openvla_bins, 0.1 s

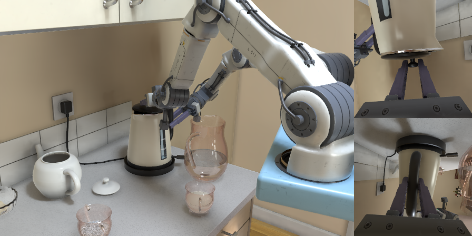R -31 23 1365, -66 54 -52, 72 25 -65, 23. L -98 -52 1224, -38 5 92, -92 11 -39, 23. Camera 594, 3 -94 -33

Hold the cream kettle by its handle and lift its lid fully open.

128 128 128 128 128 128 1 128 126 128 123 127 131 1
